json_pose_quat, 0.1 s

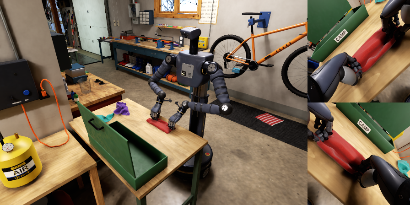R 403 -89 12, 5 5 -100, 98 21 6, 0, tips 17 45 119, 21 59 123, 4 60 123, -12 61 122, -28 63 109. L 397 92 12, 5 -4 -100, -98 21 -6, 0, tips 17 -45 119, 21 -58 123, 4 -60 123, -13 -62 121, -28 -63 109. Base. Camera 1371 953 926, -59 -66 -46, -74 68 -2
{"right": {"position": [0.403, -0.089, 0.012], "rotation": [0.005, 0.628, 0.778, 0.033], "gripper": 0.000, "thumb": [0.017, 0.045, 0.119], "index": [0.021, 0.059, 0.123], "middle": [0.004, 0.060, 0.123], "ring": [-0.012, 0.061, 0.122], "little": [-0.028, 0.063, 0.109]}, "left": {"position": [0.397, 0.092, 0.012], "rotation": [0.006, -0.628, 0.778, -0.032], "gripper": 0.000, "thumb": [0.017, -0.045, 0.119], "index": [0.021, -0.058, 0.123], "middle": [0.004, -0.060, 0.123], "ring": [-0.013, -0.062, 0.121], "little": [-0.028, -0.063, 0.109]}, "base": [0.000, 0.000, 0.000]}

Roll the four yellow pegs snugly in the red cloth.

{"right": {"position": [0.405, -0.089, 0.009], "rotation": [0.003, 0.628, 0.777, 0.032], "thumb": [0.017, 0.050, 0.117], "index": [0.020, 0.053, 0.122], "middle": [0.004, 0.057, 0.124], "ring": [-0.012, 0.058, 0.122], "little": [-0.028, 0.060, 0.109]}, "left": {"position": [0.398, 0.092, 0.007], "rotation": [0.004, -0.628, 0.778, -0.029], "thumb": [0.017, -0.049, 0.118], "index": [0.021, -0.053, 0.122], "middle": [0.004, -0.057, 0.123], "ring": [-0.013, -0.059, 0.121], "little": [-0.028, -0.061, 0.109]}}
